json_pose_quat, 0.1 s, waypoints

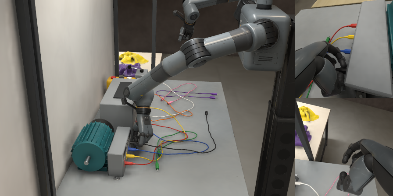R 409 -473 292, 37 5 -93, -29 -94 -17, 10, tips 17 28 107, 26 65 109, 6 44 75, -13 40 66. L 574 307 37, 38 3 -93, 57 -80 21, 0, tips 9 -35 106, 25 -58 109, 6 -45 63, -14 -43 56. Base. Camera 388 1640 847, 9 -91 -40, -99 -11 1
{"right": {"position": [0.409, -0.473, 0.292], "rotation": [0.058, -0.969, 0.162, -0.179], "gripper": 0.010, "thumb": [0.017, 0.028, 0.107], "index": [0.026, 0.065, 0.109], "middle": [0.006, 0.044, 0.075], "ring": [-0.013, 0.040, 0.066]}, "left": {"position": [0.574, 0.307, 0.037], "rotation": [0.049, 0.929, 0.315, 0.186], "gripper": 0.000, "thumb": [0.009, -0.035, 0.106], "index": [0.025, -0.058, 0.109], "middle": [0.006, -0.045, 0.063], "ring": [-0.014, -0.043, 0.056]}, "base": [0.000, 0.000, 0.000]}

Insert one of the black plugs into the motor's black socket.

{"right": {"position": [0.408, -0.473, 0.292], "rotation": [0.057, -0.969, 0.162, -0.176], "thumb": [0.018, 0.028, 0.108], "index": [0.025, 0.065, 0.109], "middle": [0.006, 0.044, 0.073]}, "left": {"position": [0.575, 0.307, 0.038], "rotation": [0.048, 0.929, 0.317, 0.187], "gripper": 0.012, "thumb": [0.016, -0.028, 0.107], "index": [0.026, -0.066, 0.108], "middle": [0.006, -0.043, 0.072], "ring": [-0.014, -0.040, 0.064]}}
